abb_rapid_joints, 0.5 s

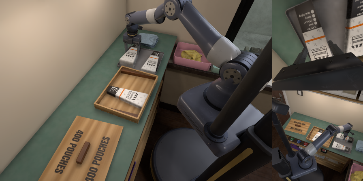R joints -16 73 39 0 68 61, 674 177 844, -1 0 -100, -71 -70 0, 75. Torso joints 536. Base. Camera -203 573 1493, 60 -30 -74, -42 -91 2
MoveAbsJ [-16.0,73.2,39.3,0.1,67.7,61.4], vmax, fine, tool0;
g_MoveTo 75.3;
Set_torso [535.8];
Set_base [0.0,0.0,0.0];

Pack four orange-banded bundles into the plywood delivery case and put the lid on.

MoveAbsJ [-16.1,72.3,39.6,0.0,68.5,61.0], vmax, fine, tool0;
g_MoveTo 67.2;
Set_base [0.1,0.0,0.0];
